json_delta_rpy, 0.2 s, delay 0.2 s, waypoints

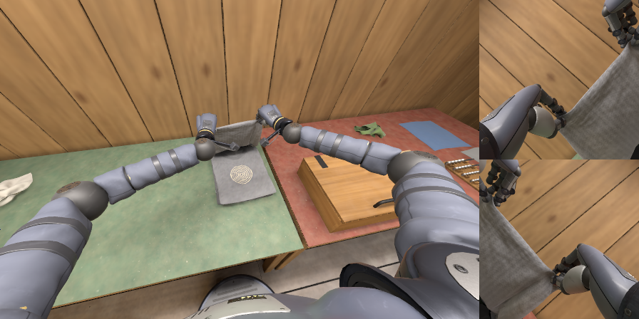R 723 -235 1079, 72 3 -69, 65 34 68, 0, tips 17 37 125, 21 53 127, 2 50 126, -13 47 122, -27 49 109. L 712 -14 1079, 72 3 -70, -68 23 -69, 0, tips 13 -36 124, 22 -50 126, 9 -52 127, -12 -48 122, -28 -49 109. Base. Head -12 48. Camera 128 -17 1498, 65 -14 -74, -21 -98 0

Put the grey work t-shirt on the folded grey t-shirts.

{"right": {"position": {"x": -22.8, "y": -1.6, "z": -14.0}, "rotation": {"roll": -0.1, "pitch": -1.3, "yaw": -0.1}, "thumb": {"thumb_x": 2.0, "thumb_y": 33.9, "thumb_z": -17.8}, "index": {"index_x": -2.3, "index_y": -24.4, "index_z": -11.1}, "middle": {"middle_x": 2.4, "middle_y": -9.2, "middle_z": -5.4}, "ring": {"ring_x": 0.0, "ring_y": -0.1, "ring_z": 0.0}, "little": {"little_x": 0.1, "little_y": 0.0, "little_z": 0.0}}, "left": {"position": {"x": -21.3, "y": -0.6, "z": -14.1}, "rotation": {"roll": -0.1, "pitch": -1.1, "yaw": 0.0}, "thumb": {"thumb_x": 5.5, "thumb_y": -32.6, "thumb_z": -15.1}, "index": {"index_x": -2.9, "index_y": 21.0, "index_z": -10.7}, "middle": {"middle_x": -3.7, "middle_y": 12.7, "middle_z": -7.4}, "ring": {"ring_x": 0.0, "ring_y": 0.2, "ring_z": -0.1}, "little": {"little_x": 0.1, "little_y": 0.0, "little_z": 0.0}}, "base": {"forward": 0.2, "left": 0.0, "turn_left": 0.0}}
